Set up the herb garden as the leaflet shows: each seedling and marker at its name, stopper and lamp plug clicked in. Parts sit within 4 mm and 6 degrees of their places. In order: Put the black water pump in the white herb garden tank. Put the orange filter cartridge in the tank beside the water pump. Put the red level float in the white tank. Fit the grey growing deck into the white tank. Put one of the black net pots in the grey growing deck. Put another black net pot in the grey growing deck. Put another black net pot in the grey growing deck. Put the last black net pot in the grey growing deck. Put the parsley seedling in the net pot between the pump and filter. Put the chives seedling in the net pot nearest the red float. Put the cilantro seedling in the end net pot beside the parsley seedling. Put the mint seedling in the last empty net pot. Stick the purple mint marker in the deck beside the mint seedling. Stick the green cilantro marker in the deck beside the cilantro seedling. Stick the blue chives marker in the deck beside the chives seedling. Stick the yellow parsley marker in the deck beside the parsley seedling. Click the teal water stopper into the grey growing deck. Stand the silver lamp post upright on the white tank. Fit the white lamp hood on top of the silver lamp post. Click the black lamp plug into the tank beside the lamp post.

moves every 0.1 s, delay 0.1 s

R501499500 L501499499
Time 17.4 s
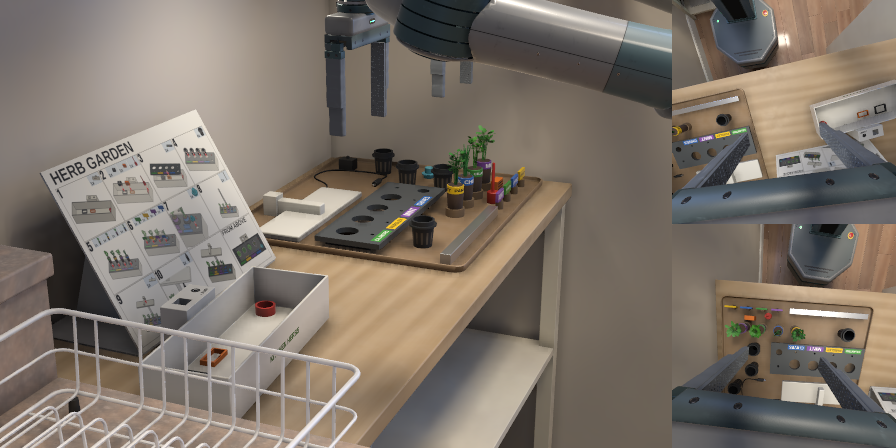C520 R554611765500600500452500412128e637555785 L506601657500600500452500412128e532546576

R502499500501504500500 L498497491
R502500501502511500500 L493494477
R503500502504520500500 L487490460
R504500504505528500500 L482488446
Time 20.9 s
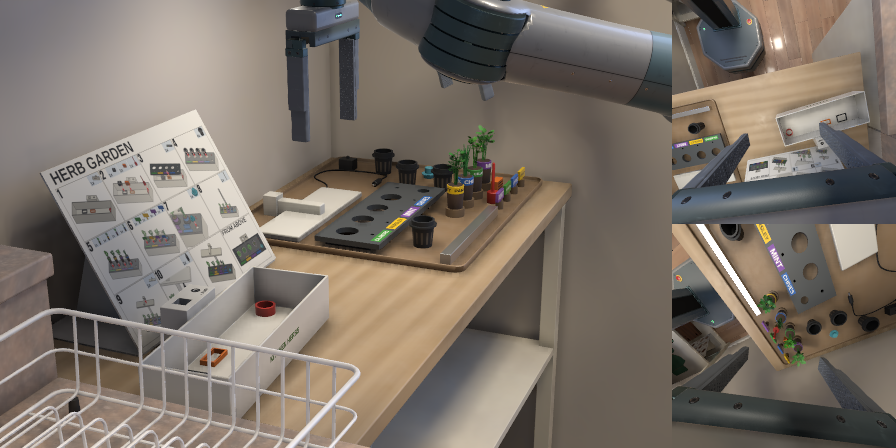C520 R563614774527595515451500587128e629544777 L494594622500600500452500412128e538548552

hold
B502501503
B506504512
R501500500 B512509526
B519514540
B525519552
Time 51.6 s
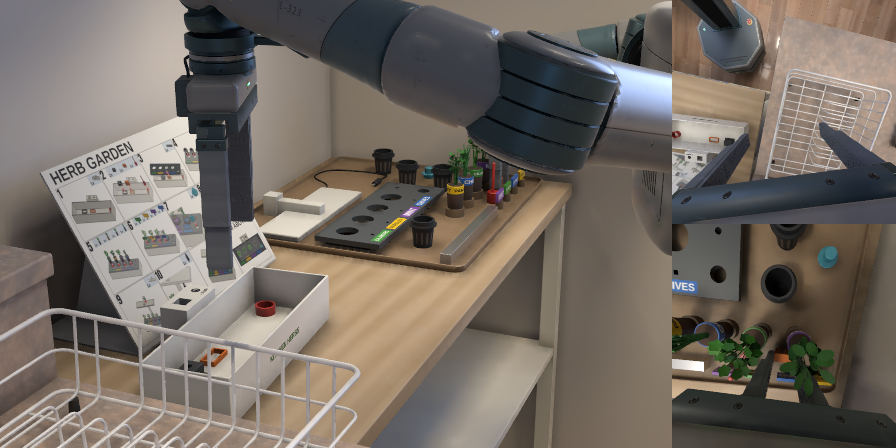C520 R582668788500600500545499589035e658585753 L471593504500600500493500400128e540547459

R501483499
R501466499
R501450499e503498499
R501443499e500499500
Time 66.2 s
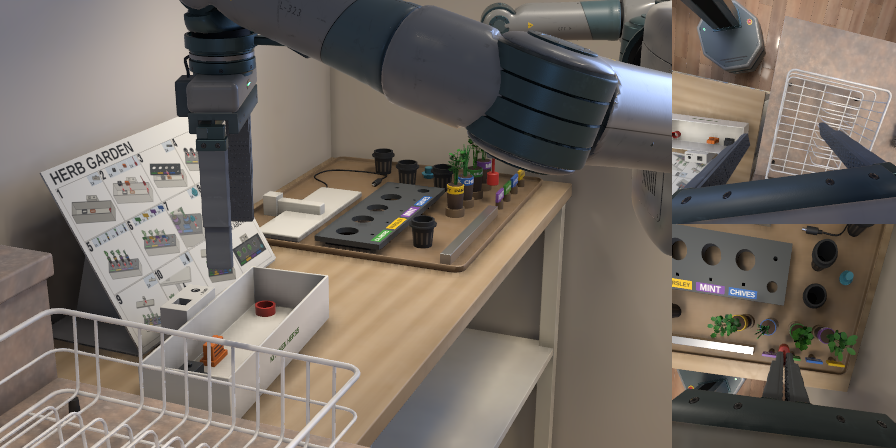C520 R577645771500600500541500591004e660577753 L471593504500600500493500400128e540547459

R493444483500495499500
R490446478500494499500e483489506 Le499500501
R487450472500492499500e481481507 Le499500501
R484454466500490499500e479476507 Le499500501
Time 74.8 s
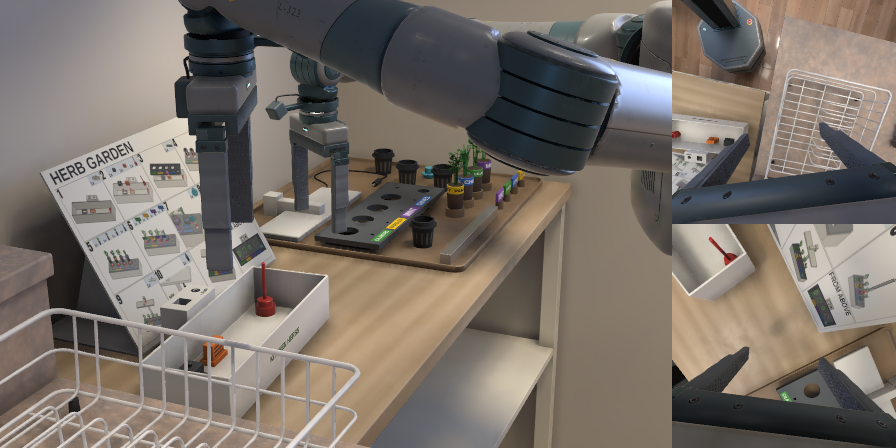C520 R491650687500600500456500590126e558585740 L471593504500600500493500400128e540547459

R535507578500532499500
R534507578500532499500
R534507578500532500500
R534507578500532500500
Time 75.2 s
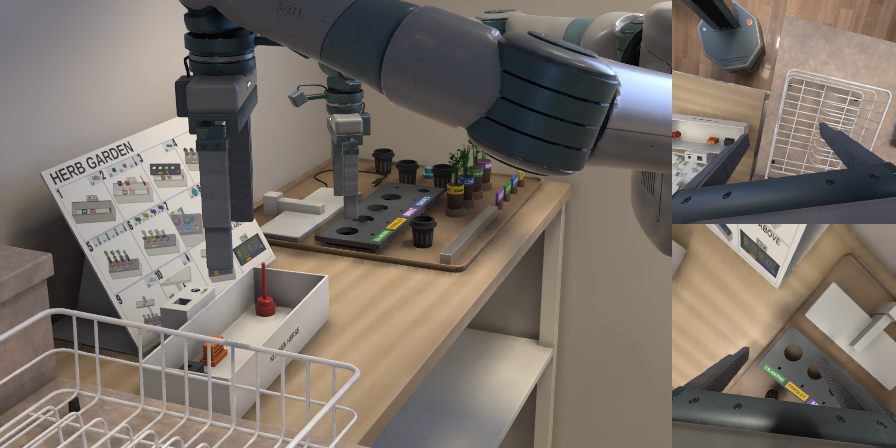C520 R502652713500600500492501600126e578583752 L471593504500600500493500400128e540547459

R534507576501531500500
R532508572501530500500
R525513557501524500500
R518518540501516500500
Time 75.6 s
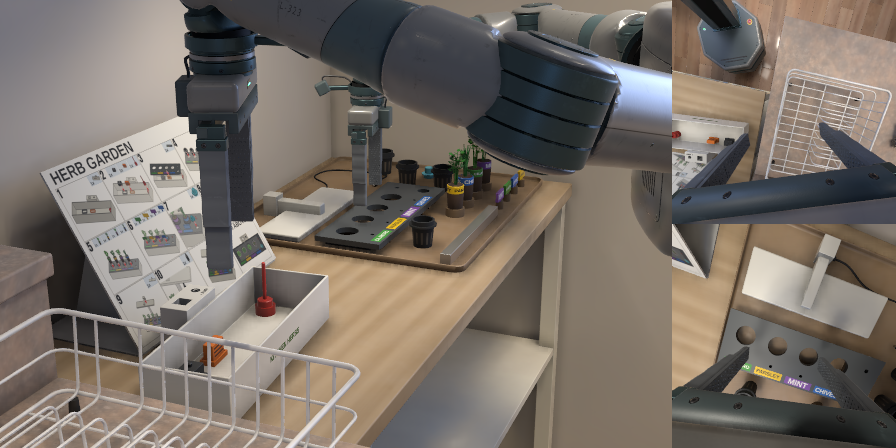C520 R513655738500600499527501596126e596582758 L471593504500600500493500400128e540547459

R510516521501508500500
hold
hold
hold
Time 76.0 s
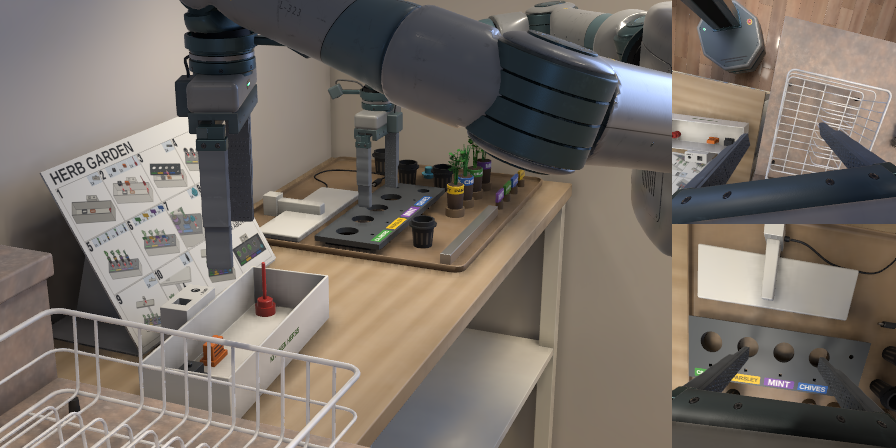C520 R517661749500600500541500591126e601582759 L471593504500600500493500400128e540547459

hold
hold
hold
R500498498
hold
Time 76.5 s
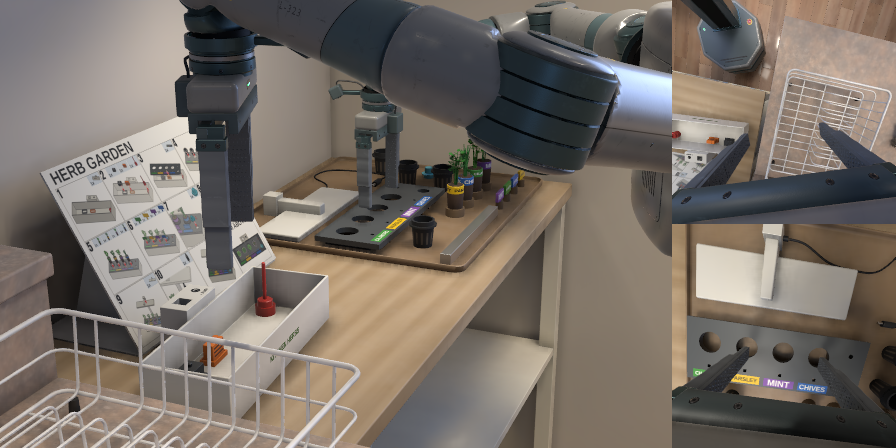C520 R518661749500600500541500591126e601582759 L471593504500600500493500400128e540547459

hold
hold
R501499499
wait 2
R500510499
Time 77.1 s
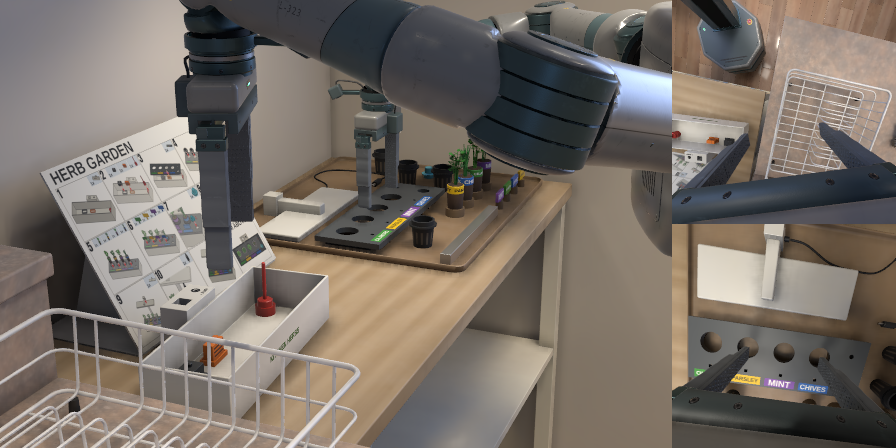C520 R517660748500600500541500591126e601582759 L471593504500600500493500400128e540547459

R500521499499501500500
R500526499
R500523500
hold
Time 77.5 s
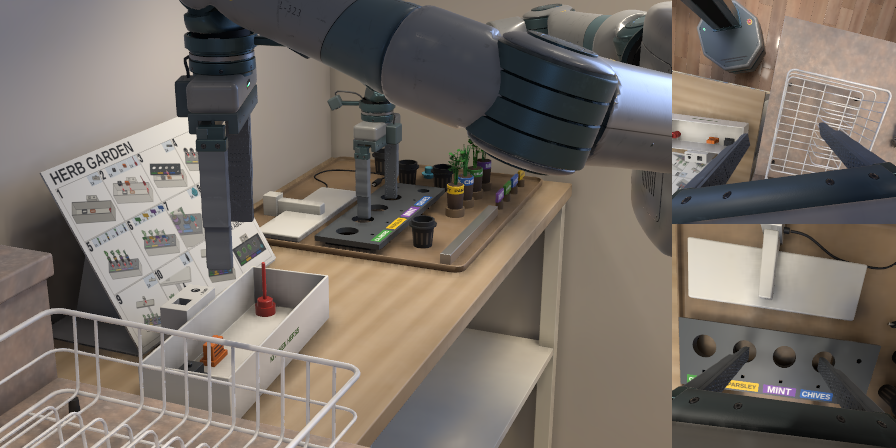C520 R517667748501600499542500591126e600583759 L471593504500600500493500400128e540547459

R501506500
hold
R501499499
hold
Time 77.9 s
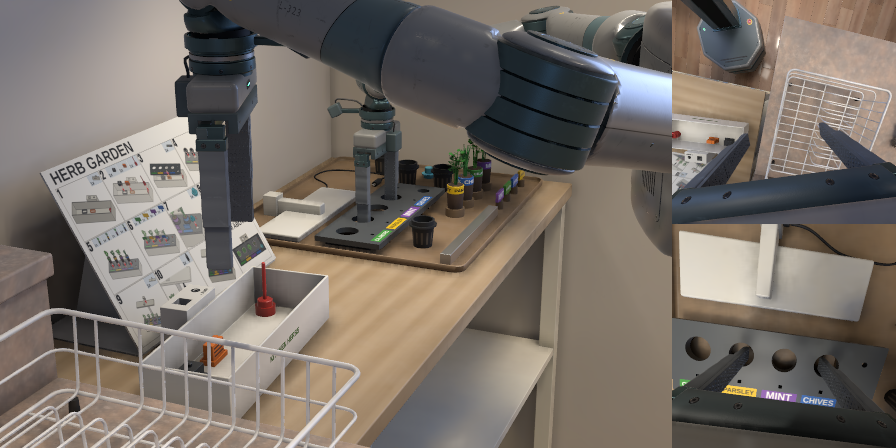C520 R517669748500600499542501591126e600584759 L471593504500600500493500400128e540547459

R501498499501500500476
hold
R501499499
hold
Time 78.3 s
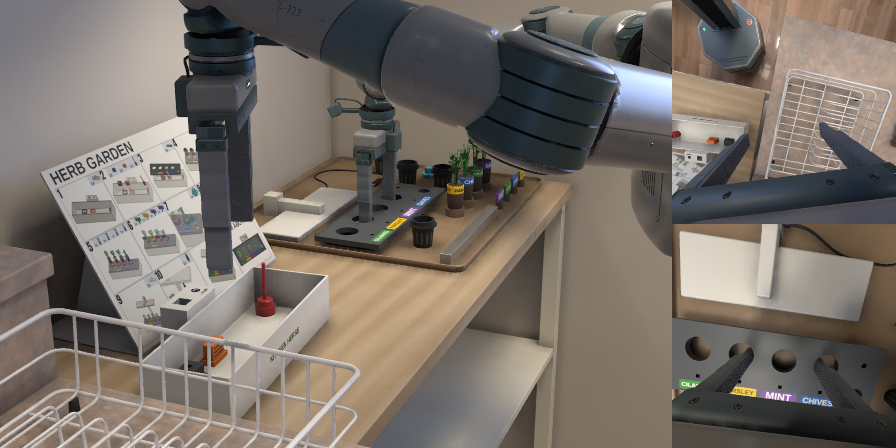C520 R517669748500600500542500591109e600584759 L471593504500600500493500400128e540547459

hold
R501499499500500500492
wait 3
R501483499
R500468496e501490501
R496453489
R493448478
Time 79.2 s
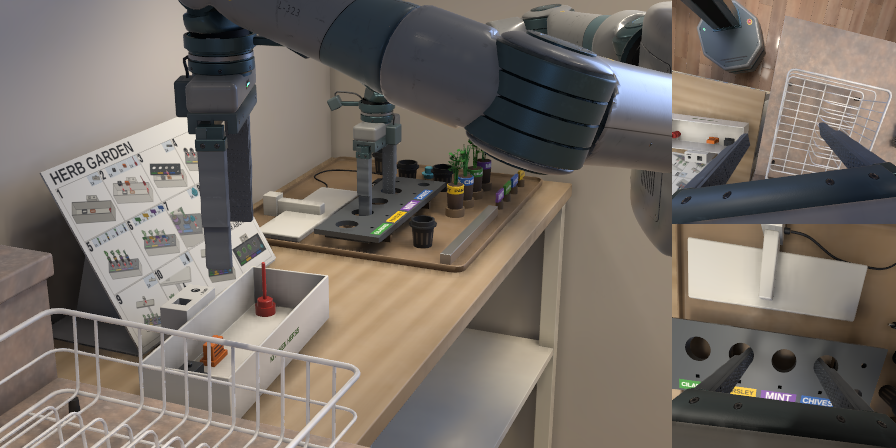C520 R517666748500600500542500591108e600583759 L471593504500600500493500400128e540547459

R487452465500499500500
R483458454
R480468445
R477474438500499500500
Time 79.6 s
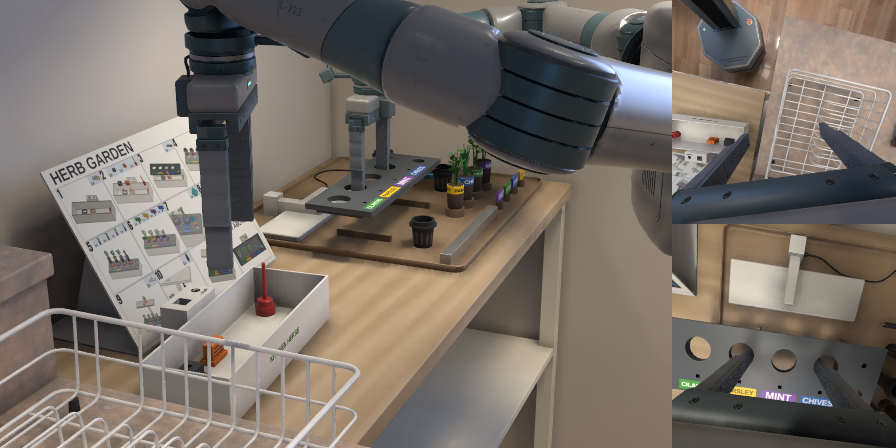C520 R513651739500600500541500591108e596580758 L471593504500600500493500400128e540547459

R476481434
R475486432499498500500e450502482
R475489431e448500479
R475491430
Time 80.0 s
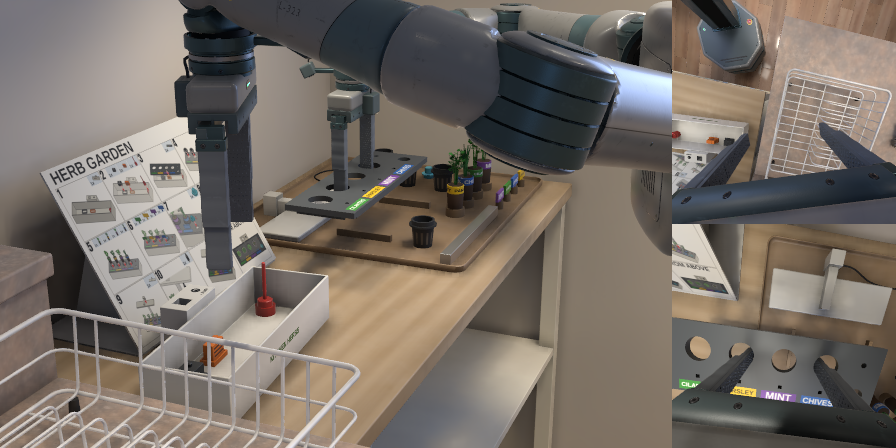C520 R504643716500600500540500592108e583581754 L471593504500600500493500400128e540547459

R475492430500499500500
R474493430
R474493431500498500500
R474493431
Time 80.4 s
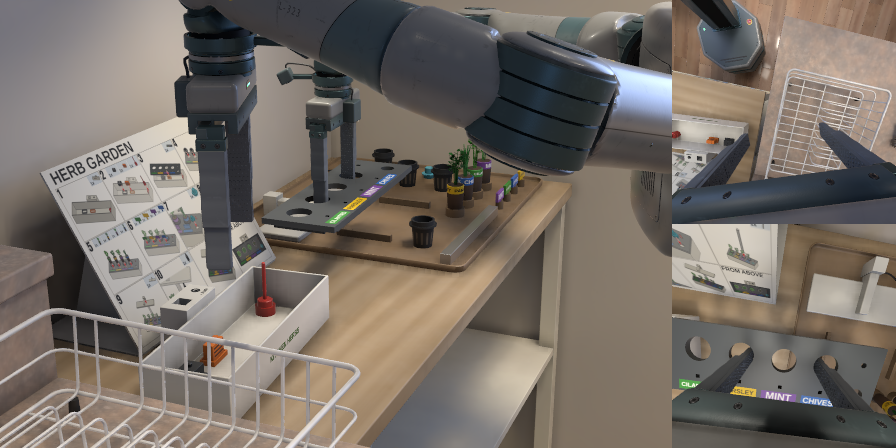C520 R495641693500600500539500592108e565581745 L471593504500600500493500400128e540547459

R475493431
R475493431
R475493431499499500500
R475493431e453497449
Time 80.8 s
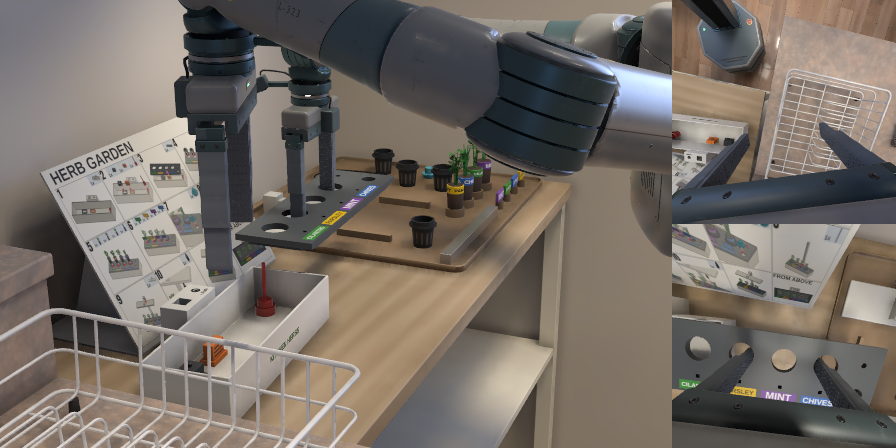C520 R487640673501600500538499592108e547582732 L471593504500600500493500400128e540547459

R475493431499498501500e456497447
R475493431e459495445
R475493431
R475493431500499500500
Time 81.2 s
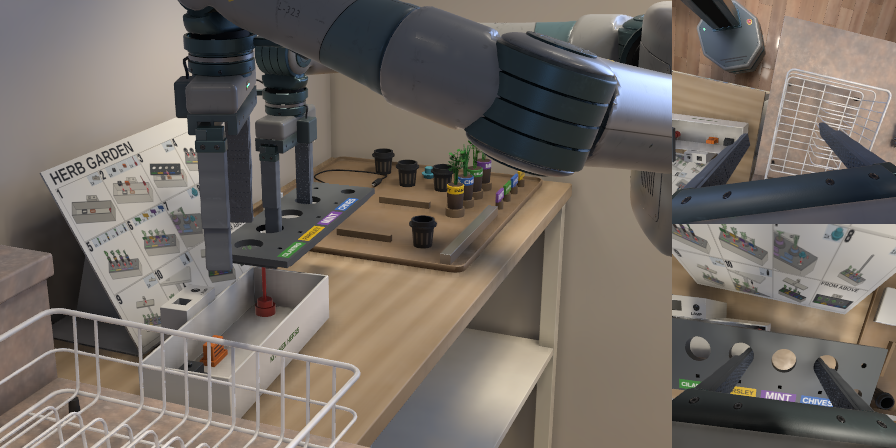C520 R477638647500600500537500593108e533581715 L471593504500600500493500400128e540547459

R475493432500499500500
R475493432
R475494432499498501500
R476496433
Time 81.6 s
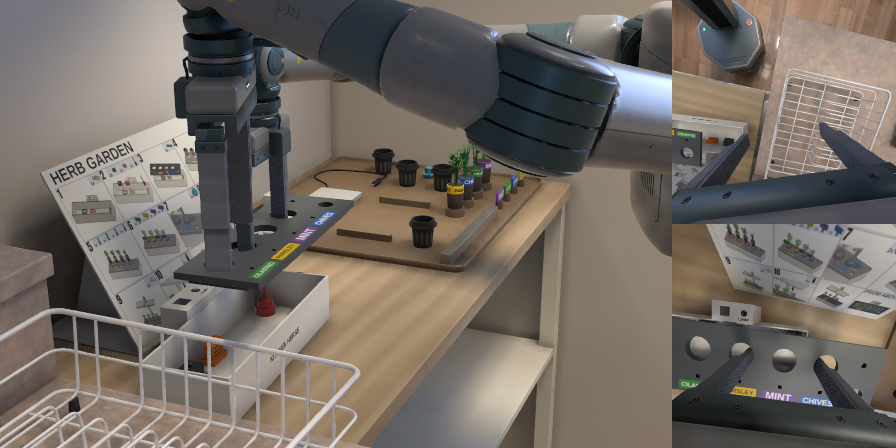C520 R469636624501600500536499593108e521579694 L471593504500600500493500400128e540547459

R477505437
R479514444
R485524461500499501500
R492529479
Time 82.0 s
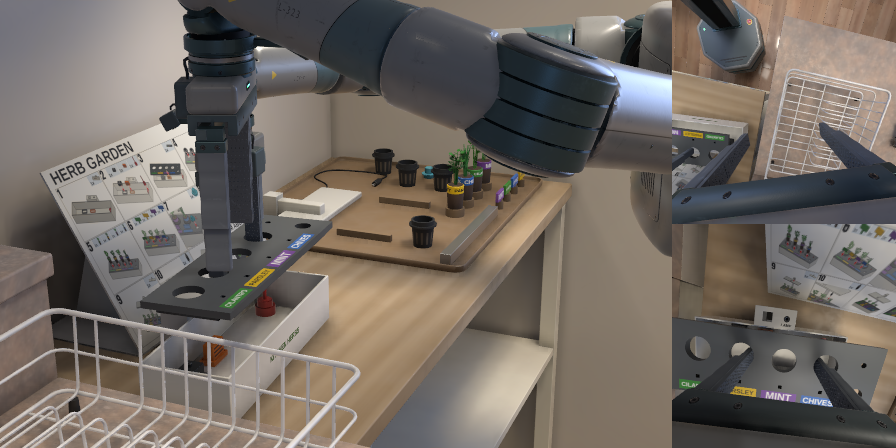C520 R461639603501600500535500594108e515579672 L471593504500600500493500400128e540547459

R498522493
R501512500
hold
hold
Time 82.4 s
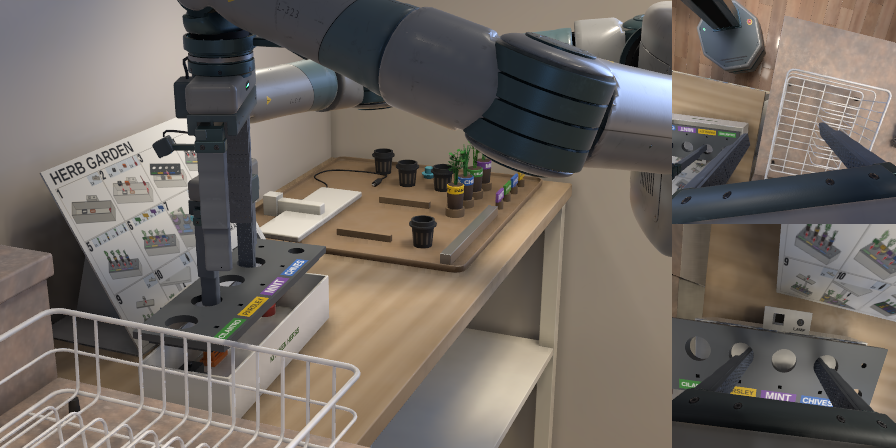C520 R459646600500600500534500594108e514582665 L471593504500600500493500400128e540547459

hold
R501498501
hold
hold
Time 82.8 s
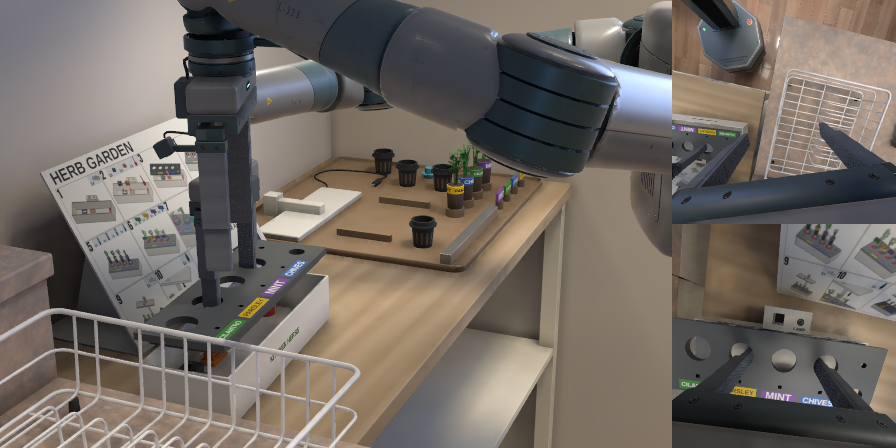C520 R459646600500600500534500594108e514583665 L471593504500600500493500400128e540547459

R501498503
R501498503
hold
R502498502
hold
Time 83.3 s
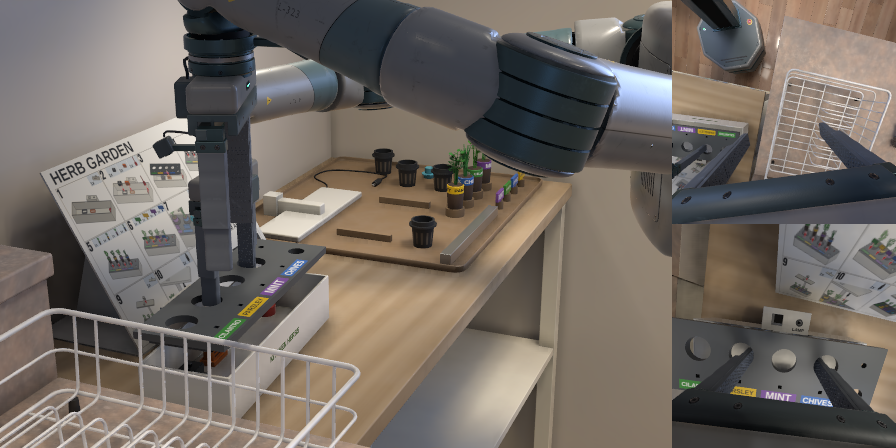C520 R459646600500600500534500594108e514583666 L471593504500600500493500400128e540547459

hold
hold
R503500500499500500500
R504502499
R503506500
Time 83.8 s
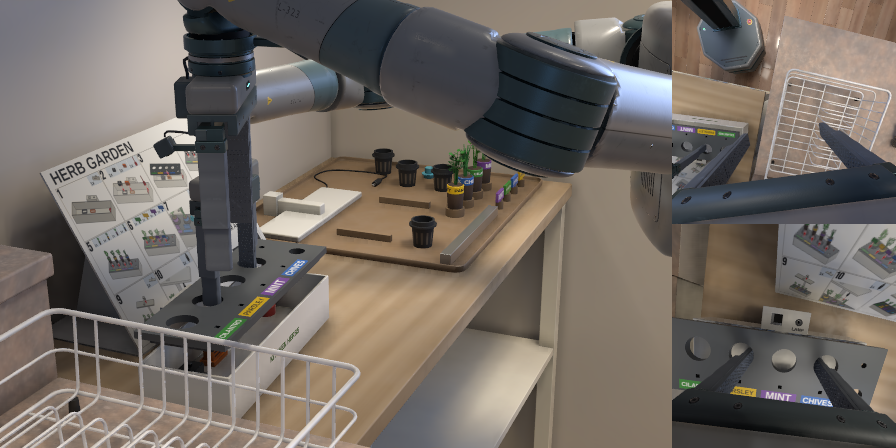C520 R459646600500600500534500594108e514583666 L471593504500600500493500400128e540547459

R503508500
R502511501
R502511501
R501511501
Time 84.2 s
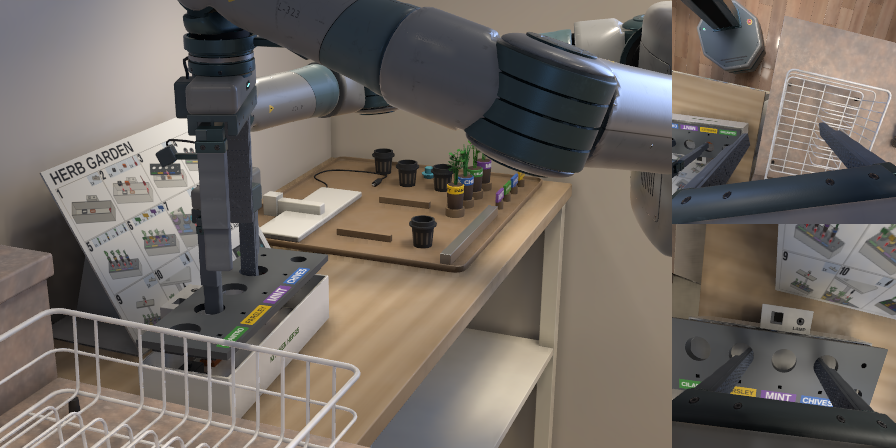C520 R460650600500600499534501594108e514585667 L471593504500600500493500400128e540547459

R501510501
R501509501
R502507501
R502505501
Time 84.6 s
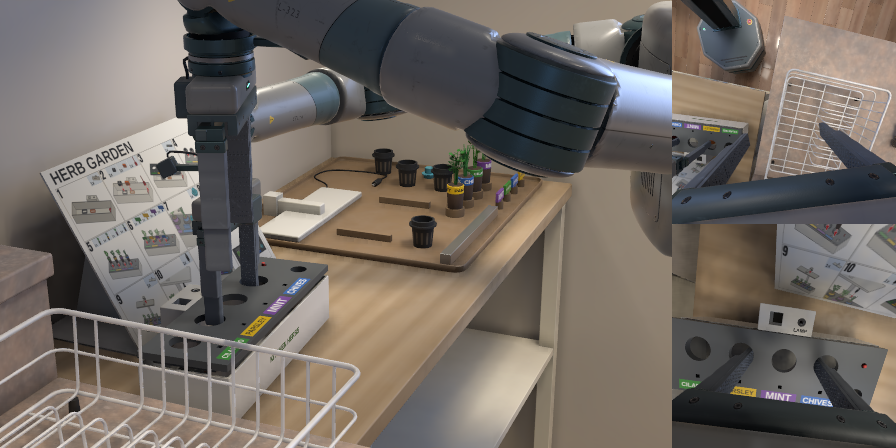C520 R460653600500600499534500594108e514587666 L471593504500600500493500400128e540547459

R502503501
R501502501
hold
hold
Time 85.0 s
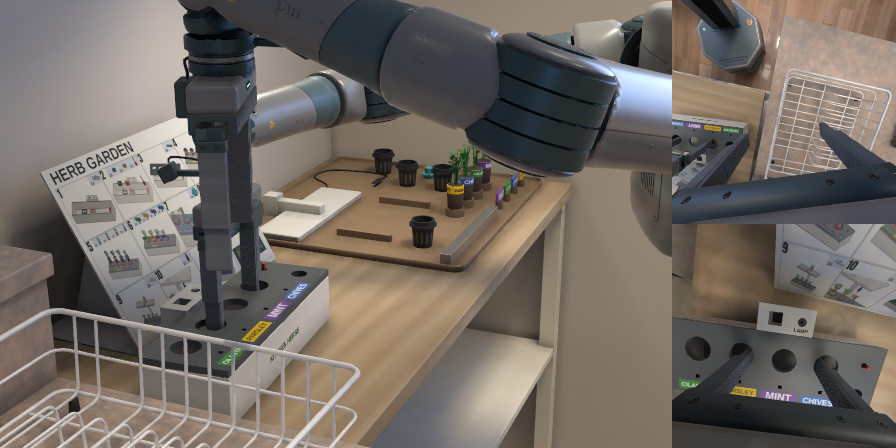C520 R460655600500600500534500594108e515588666 L471593504500600500493500400128e540547459

hold
R501499500499500500514
hold
hold
hold
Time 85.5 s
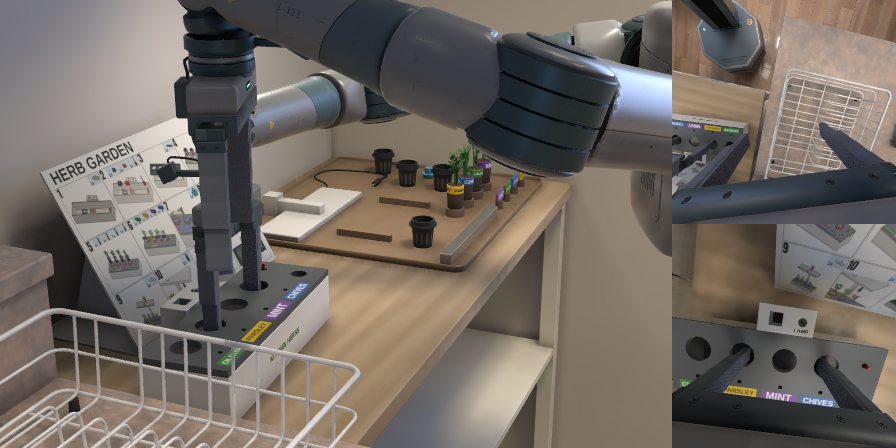C520 R460655600500600499534501594122e515588666 L471593504500600500493500400128e540547459

R502498501500500500500
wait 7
R502499500
hold
hold
R502484502
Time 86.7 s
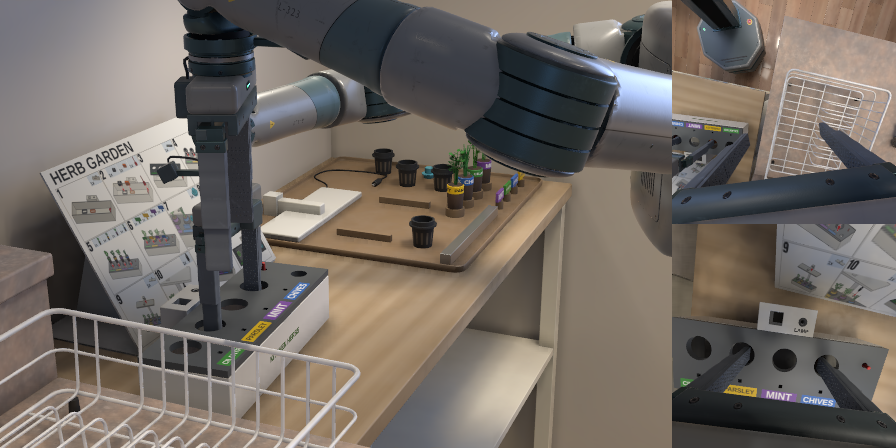C520 R460655600500600499534501594122e515588666 L471593504500600500493500400128e540547459

R504469505500500501460
R510459516500499502460
R520462528500497503460
R531471546501495504500
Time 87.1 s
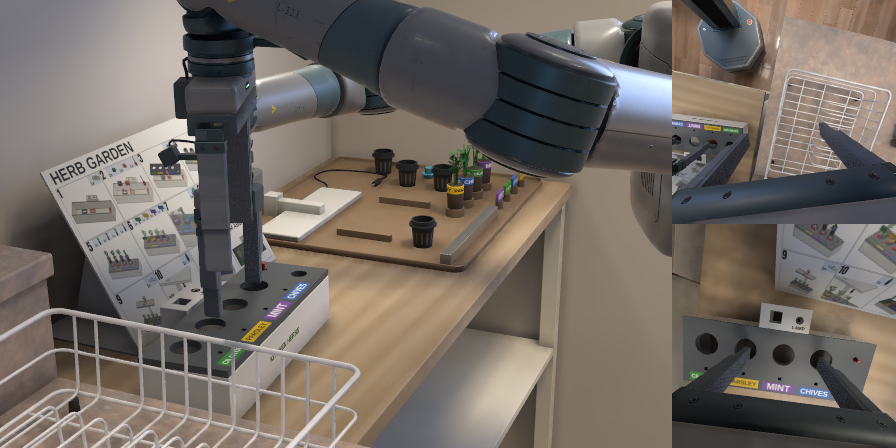C520 R461648601499600499534501594122e514584669 L471593504500600500493500400128e540547459

R540480559501493505500
R546490568501492505500
R549496571501492506464
R551499572501492506500
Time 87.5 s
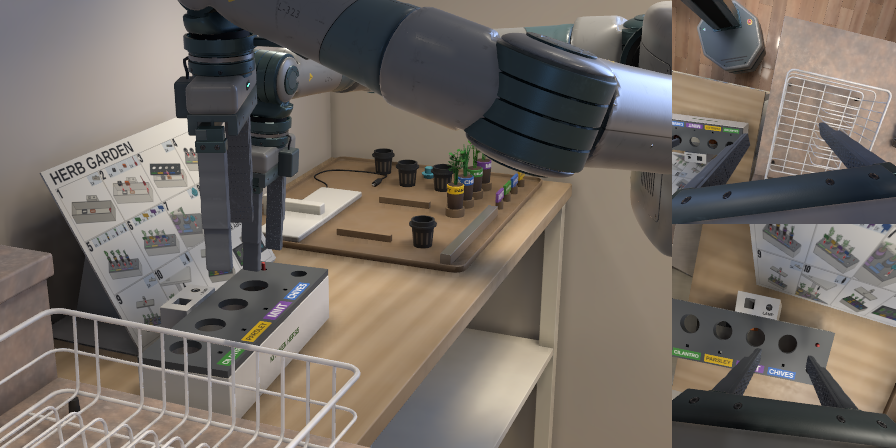C520 R472640618493600500527502596082e520581691 L471593504500600500493500400128e540547459

R551501572501492506500
R551501573501492505500
R551502573501492505500
R551501573501492506500
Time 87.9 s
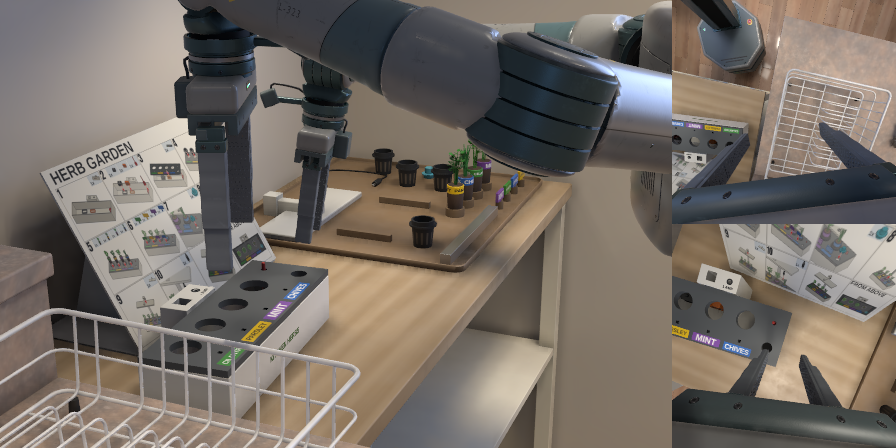C520 R488640641484599500518503598057e535582718 L471593504500600500493500400128e540547459

R551501573501492506500
R551501573501492506500e582497563
R551501572502492506500e588493557
R550501572502492506500
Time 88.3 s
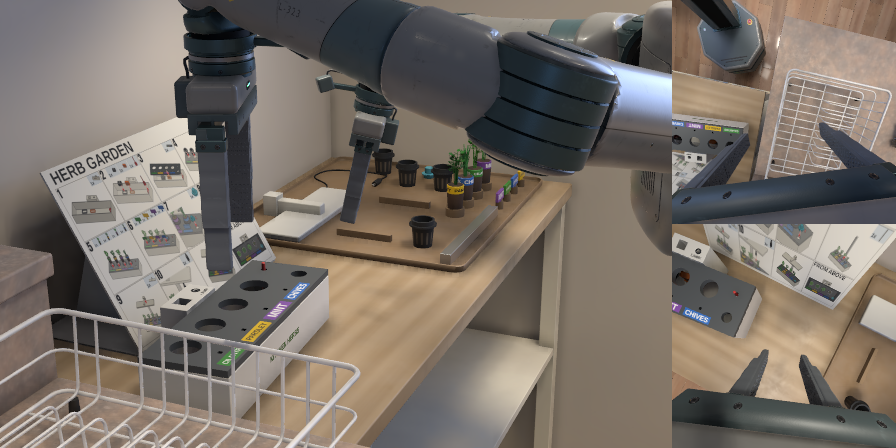C520 R504640665477597499509503600057e558582741 L471593504500600500493500400128e540547459

R551501571502492506500
R550502571501492507500
R550503570501492507500
R546509565501493506500
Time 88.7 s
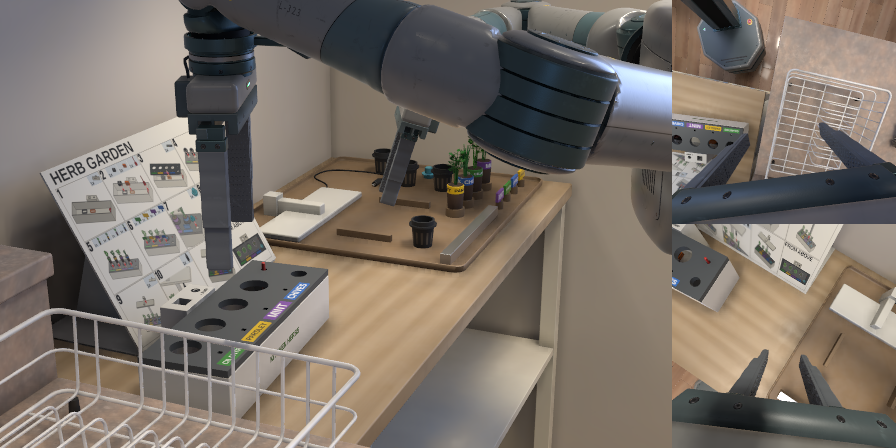C520 R520641689470595498499502600057e593579757 L471593504500600500493500400128e540547459

R540516556501494505500
R528526539501496504500
R517531524e534495499
R508525511e512501500
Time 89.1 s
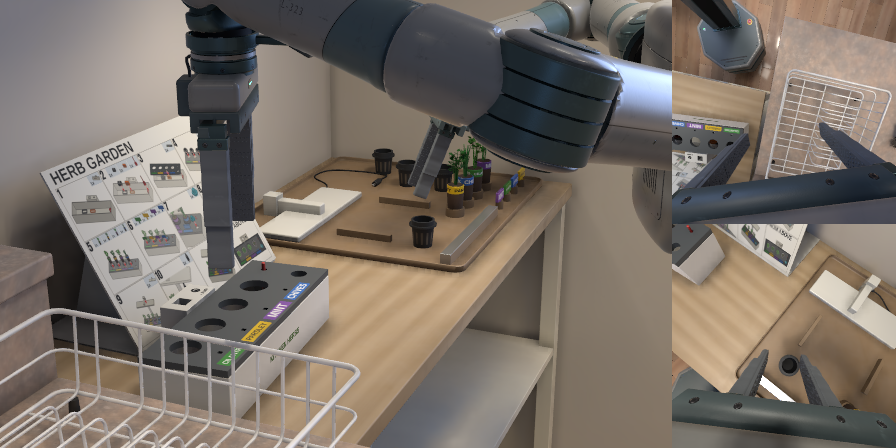C520 R533644707464593496492501600057e626573761 L471593504500600500493500400128e540547459

R504514504e502503500
Re499502500
hold
hold
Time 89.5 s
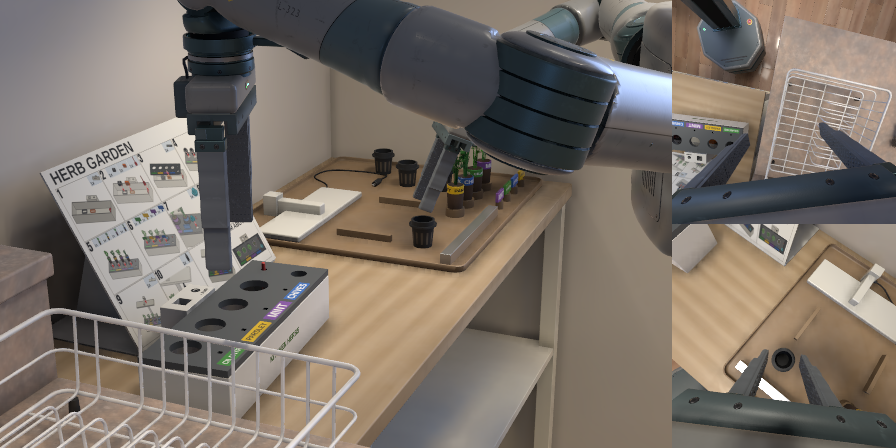C520 R536652711463593496491501600057e630573761 L471593504500600500493500400128e540547459

hold
hold
hold
R500499498
R500499498
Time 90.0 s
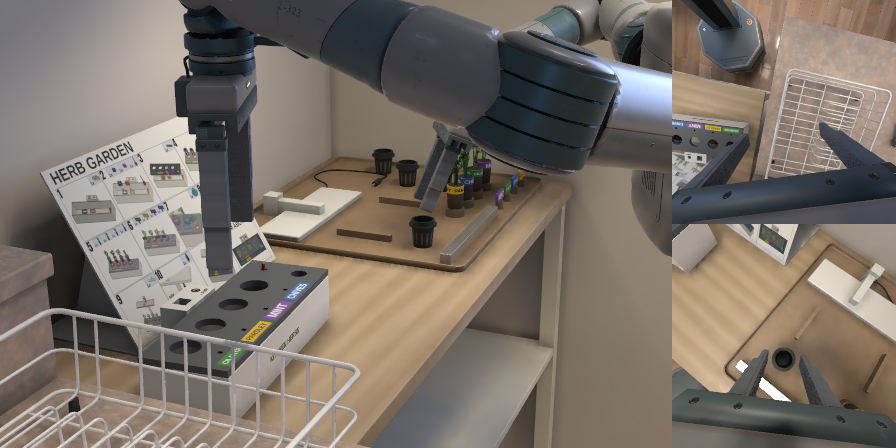C520 R536652711463593496491501600057e630573761 L471593504500600500493500400128e540547459

hold
hold
hold
R499509501500499500500
R498518502501499500500
